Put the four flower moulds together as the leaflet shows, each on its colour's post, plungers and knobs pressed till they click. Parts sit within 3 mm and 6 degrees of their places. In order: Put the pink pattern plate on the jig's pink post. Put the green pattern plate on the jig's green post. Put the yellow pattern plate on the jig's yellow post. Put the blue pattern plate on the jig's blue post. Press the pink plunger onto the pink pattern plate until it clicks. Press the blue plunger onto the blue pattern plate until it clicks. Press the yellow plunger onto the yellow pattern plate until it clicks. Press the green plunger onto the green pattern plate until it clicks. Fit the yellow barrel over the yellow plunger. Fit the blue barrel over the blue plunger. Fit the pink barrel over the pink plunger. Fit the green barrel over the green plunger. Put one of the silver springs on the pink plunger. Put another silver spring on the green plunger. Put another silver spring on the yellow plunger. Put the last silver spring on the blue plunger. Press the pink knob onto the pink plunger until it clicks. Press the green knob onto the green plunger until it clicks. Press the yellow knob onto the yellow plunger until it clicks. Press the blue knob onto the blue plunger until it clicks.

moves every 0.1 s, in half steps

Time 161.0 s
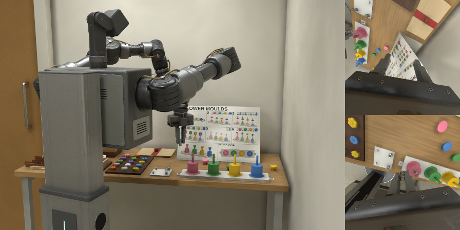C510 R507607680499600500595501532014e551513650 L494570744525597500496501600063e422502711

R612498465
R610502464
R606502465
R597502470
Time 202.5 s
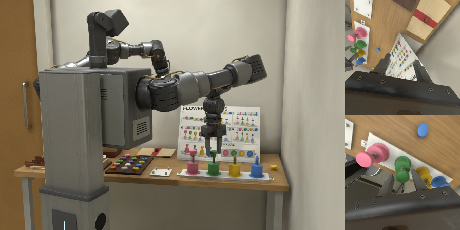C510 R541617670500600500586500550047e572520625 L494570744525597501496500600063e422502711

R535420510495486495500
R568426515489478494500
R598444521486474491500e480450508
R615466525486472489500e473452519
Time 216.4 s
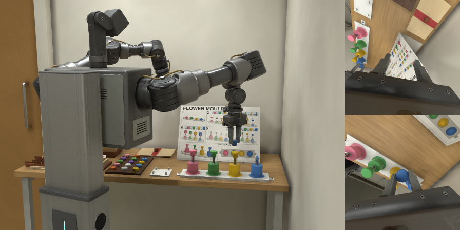C510 R568607681500600500582500557032e572517624 L494570743525597501496500600063e422502711

R581498419500508500500
R573500426500508500500
R563502436
R552504450500506498500
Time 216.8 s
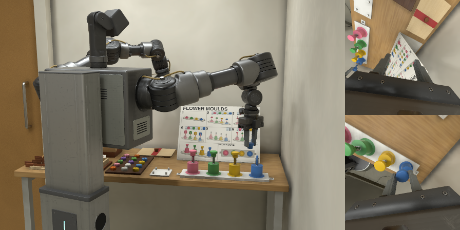C510 R583607667500600500585500552032e578518609 L494570743525597501496500600063e422502711

R539508461
R521514478498504500500
R508516491
R500512500
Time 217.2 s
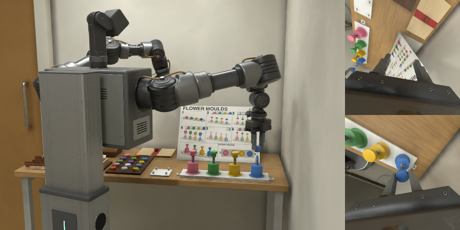C510 R588610661500600499586500550032e579520605 L494570743525597501496500600063e422502711

R500506502
hold
hold
hold
hold
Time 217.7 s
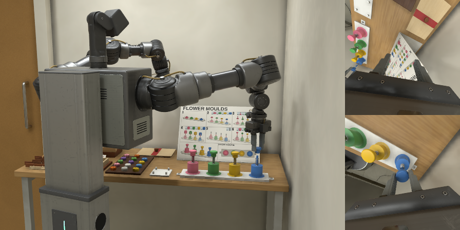C510 R588611661500600499586500550032e580520605 L494570744525597501496500600063e422502711

R500508500
R500518500
R500524500
R500520500
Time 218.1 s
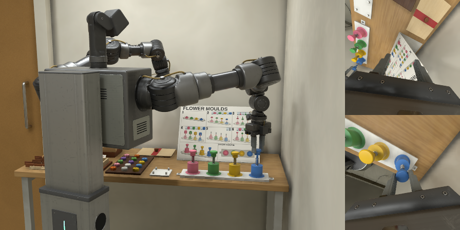C510 R588613661500600500586500550032e580522606 L494570744525597501496500600063e422502711

R500512500
Re500498500
hold
hold
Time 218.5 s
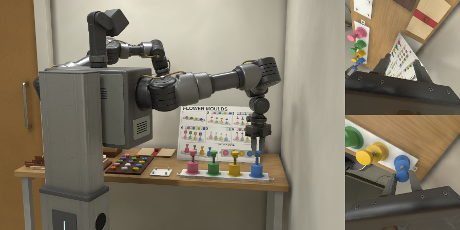C510 R589615661500600500586500550032e580522606 L494570744525597501496500600063e422502712

hold
hold
R500508500
R498516500
R498522500
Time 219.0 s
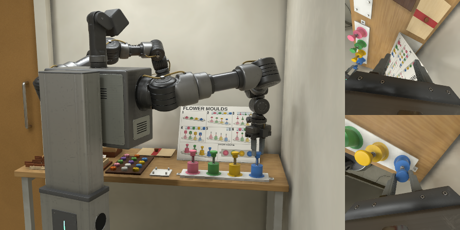C510 R588616661500600499586500550032e580523606 L494570744525597501496500600063e422502712

R500524500
R500530500
R500536500
R500538498
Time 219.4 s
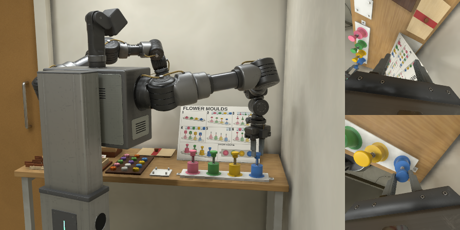C510 R588617662501600500587499550032e580524607 L493569743525597501496500600063e422502712

R500536498
hold
hold
R500516498
R500498500
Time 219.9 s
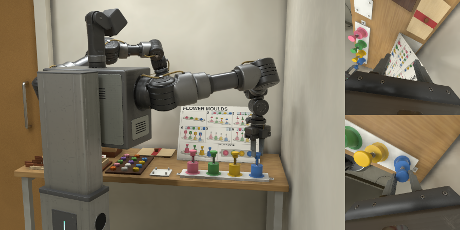C510 R588617662501600500586499550032e580524606 L493570743525597501496500600063e422502712

R500494500
hold
hold
R498494498
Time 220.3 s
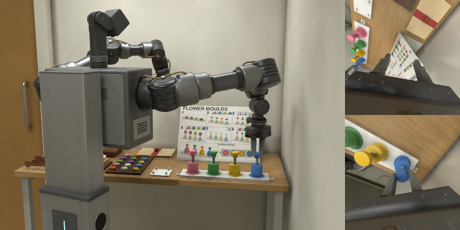C510 R589616662500600499586501550032e580523606 L494570744525597501496500600063e422502711

L500500500
hold
hold
hold
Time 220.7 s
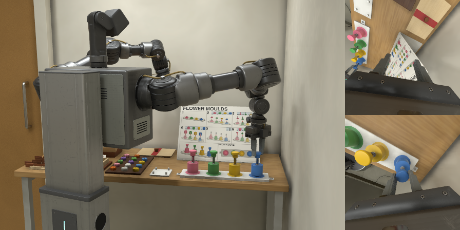C510 R589616661500600500586500550032e580523606 L494570744525597501496500600063e422502711

R498498502
hold
L498500500
hold
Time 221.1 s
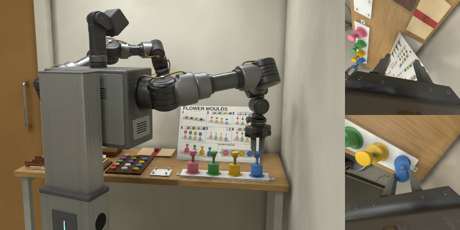C510 R588616662500600500586500550032e580523606 L494570744525597501496500600063e422502711

hold
hold
R498502500
R498504500500500500515
R498504500
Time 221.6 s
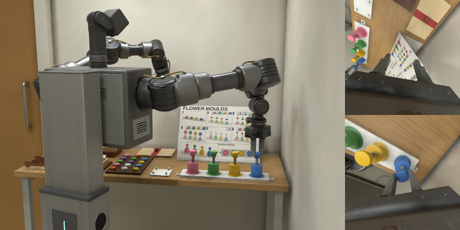C510 R588616662500600499586500550032e580523606 L494570744525597501496500600063e422502712

hold
hold
R500500500
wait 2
R498468500502500500540
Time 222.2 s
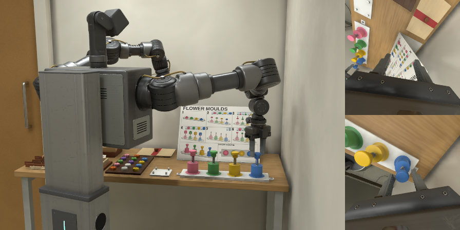C510 R588617662500600500586500550047e580523606 L494570744525597501496500600063e422502712

R500434498502500498540
R506400493502500498540e493444476
R512392480500500500540
R534410456498500500530
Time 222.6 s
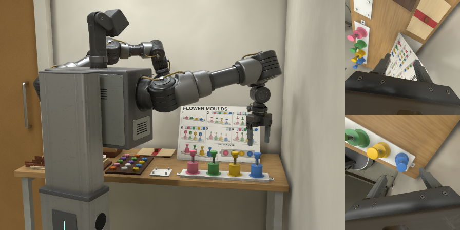C510 R589600660500600501586499550094e579515602 L494570743525597501496500600063e422502711

R555440436
R559474433
R549492445
R525500469
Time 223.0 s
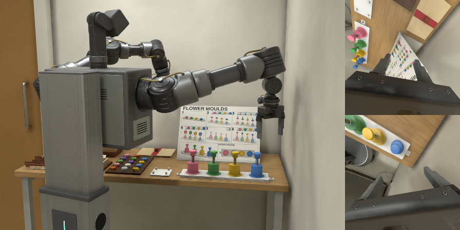C510 R599593649500600500586500550110e580513592 L494570743525597501496500600063e422502711

R508498490500500500500
hold
hold
hold
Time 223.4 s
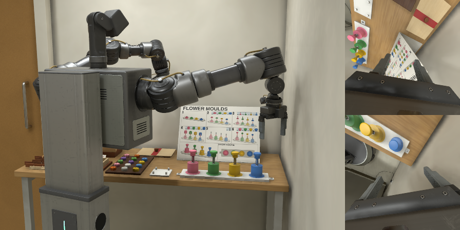C510 R600592647500600500586500550110e580513591 L494570744525597501496500600063e422502711

hold
hold
hold
hold
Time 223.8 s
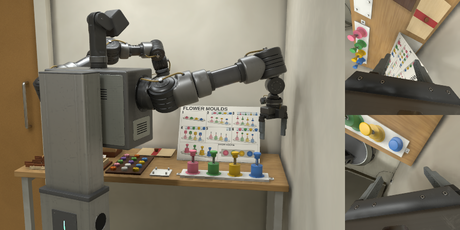C510 R601593647500600500586500550110e580513591 L494570743525597501496500600063e422502711

hold
hold
hold
hold
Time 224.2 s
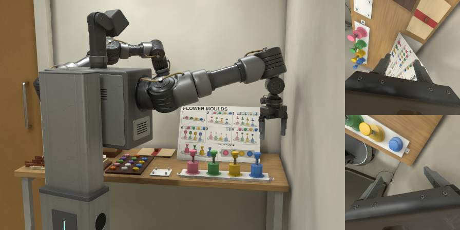C510 R601593647500600500586500550110e580513591 L494570743525597501496500600063e422502711

hold
hold
hold
hold
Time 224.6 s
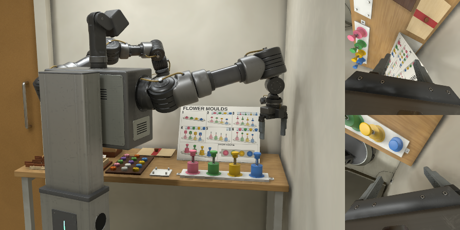C510 R601593647500600500586500550110e580513591 L494570744525597501496500600063e422502711

done
